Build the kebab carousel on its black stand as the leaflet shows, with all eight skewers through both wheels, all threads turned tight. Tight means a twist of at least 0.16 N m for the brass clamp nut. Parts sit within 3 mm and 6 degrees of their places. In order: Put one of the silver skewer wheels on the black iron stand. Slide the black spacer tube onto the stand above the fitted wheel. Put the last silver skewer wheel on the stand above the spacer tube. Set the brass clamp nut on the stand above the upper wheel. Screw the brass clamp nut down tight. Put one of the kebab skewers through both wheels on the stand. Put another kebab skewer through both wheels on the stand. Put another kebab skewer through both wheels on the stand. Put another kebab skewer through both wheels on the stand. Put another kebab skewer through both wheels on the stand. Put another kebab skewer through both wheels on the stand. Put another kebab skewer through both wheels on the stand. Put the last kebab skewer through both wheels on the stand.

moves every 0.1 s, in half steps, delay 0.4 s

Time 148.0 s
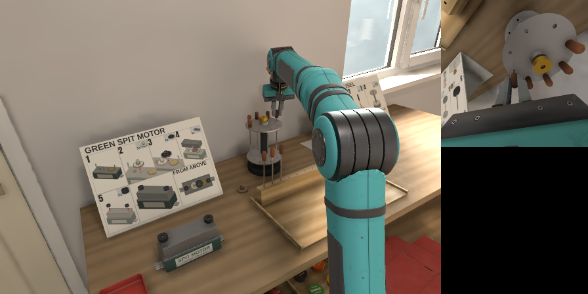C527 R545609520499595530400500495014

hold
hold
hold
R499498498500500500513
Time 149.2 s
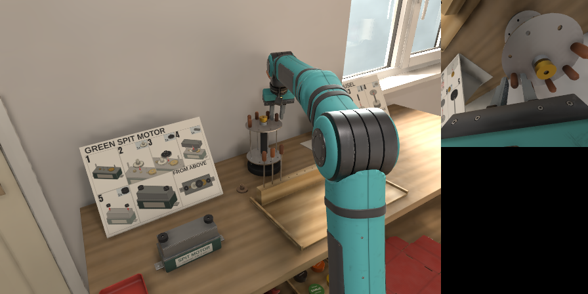C527 R545612520499595530400500495027

R494446403500490500500
R492464380500488500500
R489482365498486501500
R488488359498484501500
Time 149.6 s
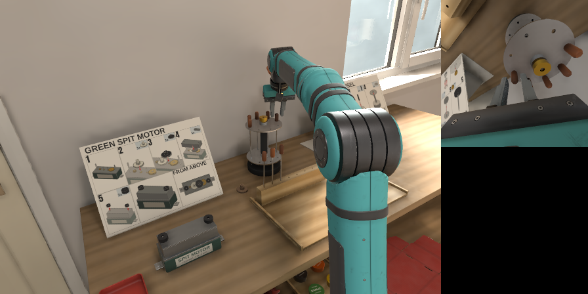C527 R545606517499595530400500495027

R489492358498484501500
R488494356498484501500
R489496358498484501500
R489504365498486501500
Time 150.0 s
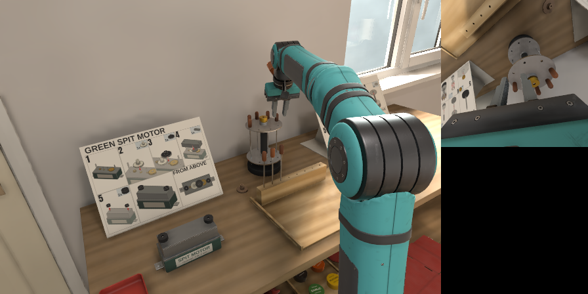C527 R544601498496595530401500488027

R488518390498488501500
R489528418498490501500
R492530453
R495526477
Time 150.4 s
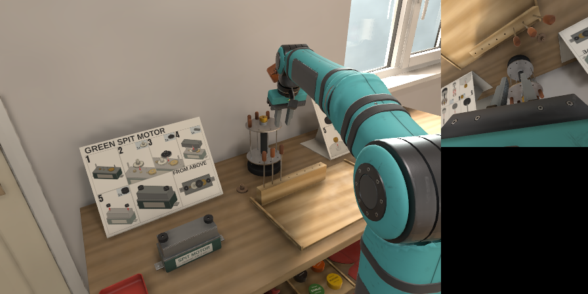C527 R542600474493595529402500479027

R497516492
hold
R499502498
hold
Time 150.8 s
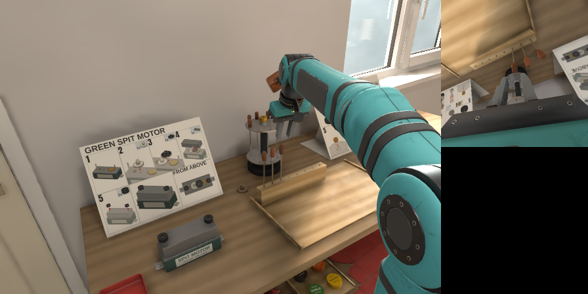C527 R540604461491596528404499473027

hold
hold
R501508502
R499522506
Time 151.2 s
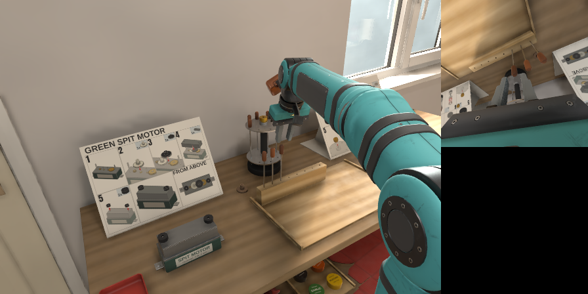C527 R540606461491596528404499473027

R497540511
R494550513
R496546512
R496536509
R498520504
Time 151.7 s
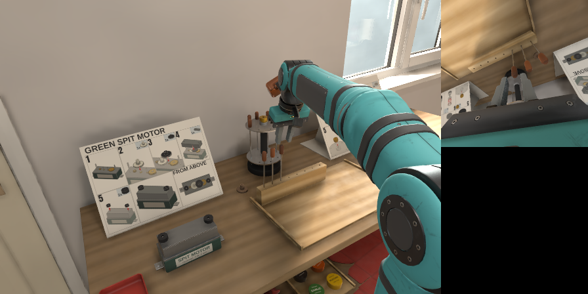C527 R540609462491596528404499473027

R498510501
hold
hold
R501498497500500500473
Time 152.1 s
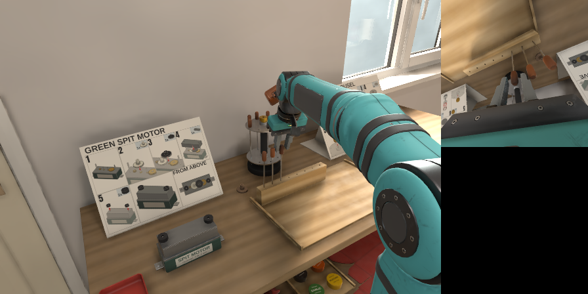C527 R539616464491596528404499473027

hold
hold
hold
hold
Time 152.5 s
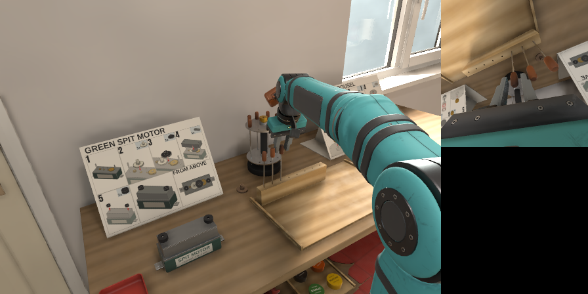C527 R539617464491596528404499473027

hold
R499482498
R500462500
R500428500
R501402502
R499380503
R497372511
